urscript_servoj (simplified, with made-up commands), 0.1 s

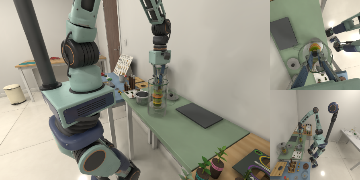R joints 80 23 60 129 -30 43 -70, 348 -162 960, 0 0 -100, -94 33 0, 18. Torso joints 378. Base. Camera -177 -501 1205, 65 64 -40, 69 -72 -3
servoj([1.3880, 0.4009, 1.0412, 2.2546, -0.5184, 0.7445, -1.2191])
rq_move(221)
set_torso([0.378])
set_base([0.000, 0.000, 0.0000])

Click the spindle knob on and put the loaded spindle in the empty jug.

servoj([1.2845, 0.4657, 0.9273, 2.2833, -0.6304, 0.6564, -1.1227])
rq_move(240)
